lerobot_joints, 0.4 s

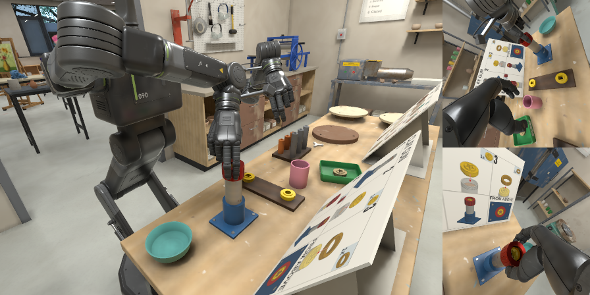R joints 106 14 -110 99 78 -101 142, 465 -81 969, 0 -1 -100, 52 -86 0, 52, tips 15 13 124, 23 80 126, 6 80 125, -10 43 56, -22 42 51. L joints 47 48 -25 120 69 -87 -19, 454 213 1023, 26 14 -96, -48 88 0, 58, tips 15 -10 124, 24 -83 125, 6 -83 125, -10 -40 66, -22 -39 60. Torso joints 302. Base. Camera 739 -473 1247, -56 71 -42, 80 60 -4
{"right_j1.pos": 106.1, "right_j2.pos": 13.6, "right_j3.pos": -109.9, "right_j4.pos": 99.2, "right_j5.pos": 78.4, "right_j6.pos": -101.3, "right_j7.pos": 141.6, "right_grip.pos": 54, "right_thumb_x.pos": 14.6, "right_thumb_y.pos": 12.7, "right_thumb_z.pos": 124.3, "right_index_x.pos": 23.5, "right_index_y.pos": 80.1, "right_index_z.pos": 125.6, "right_middle_x.pos": 6.3, "right_middle_y.pos": 79.5, "right_middle_z.pos": 125.4, "right_ring_x.pos": -10.0, "right_ring_y.pos": 43.3, "right_ring_z.pos": 55.8, "right_little_x.pos": -21.7, "right_little_y.pos": 41.6, "right_little_z.pos": 51.0, "left_j1.pos": 47.4, "left_j2.pos": 47.5, "left_j3.pos": -25.1, "left_j4.pos": 119.7, "left_j5.pos": 68.7, "left_j6.pos": -87.3, "left_j7.pos": -19.0, "left_grip.pos": 61, "left_thumb_x.pos": 14.6, "left_thumb_y.pos": -10.2, "left_thumb_z.pos": 124.3, "left_index_x.pos": 24.1, "left_index_y.pos": -83.4, "left_index_z.pos": 125.2, "left_middle_x.pos": 6.5, "left_middle_y.pos": -83.3, "left_middle_z.pos": 125.1, "left_ring_x.pos": -9.8, "left_ring_y.pos": -40.2, "left_ring_z.pos": 66.4, "left_little_x.pos": -21.6, "left_little_y.pos": -39.5, "left_little_z.pos": 59.5, "t1.pos": 302.1, "forward.pos": 0.0, "left.pos": 0.0, "turn_left.pos": 0.0}

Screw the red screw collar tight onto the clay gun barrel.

{"right_j1.pos": 109.2, "right_j2.pos": 26.4, "right_j3.pos": -112.7, "right_j4.pos": 114.8, "right_j5.pos": 61.2, "right_j6.pos": -79.6, "right_j7.pos": 108.6, "right_grip.pos": 66, "right_thumb_x.pos": 14.6, "right_thumb_y.pos": 7.5, "right_thumb_z.pos": 124.3, "right_index_x.pos": 23.5, "right_index_y.pos": 86.1, "right_index_z.pos": 125.6, "right_middle_x.pos": 6.2, "right_middle_y.pos": 86.2, "right_middle_z.pos": 125.5, "right_ring_x.pos": -10.0, "right_ring_y.pos": 41.5, "right_ring_z.pos": 61.5, "right_little_x.pos": -21.8, "right_little_y.pos": 40.5, "right_little_z.pos": 54.1, "left_j1.pos": 47.5, "left_j2.pos": 47.4, "left_j3.pos": -25.2, "left_j4.pos": 119.7, "left_j5.pos": 68.6, "left_j6.pos": -87.4, "left_j7.pos": -18.9, "left_grip.pos": 60, "left_thumb_x.pos": 14.7, "left_thumb_y.pos": -10.2, "left_thumb_z.pos": 124.3, "left_index_x.pos": 24.0, "left_index_y.pos": -82.8, "left_index_z.pos": 125.2, "left_middle_x.pos": 6.5, "left_middle_y.pos": -82.9, "left_middle_z.pos": 125.1, "left_ring_x.pos": -9.8, "left_ring_y.pos": -40.4, "left_ring_z.pos": 65.9, "left_little_x.pos": -21.1, "left_little_y.pos": -39.5, "left_little_z.pos": 58.9, "t1.pos": 301.9, "forward.pos": -0.1, "left.pos": -0.1, "turn_left.pos": 0.0}
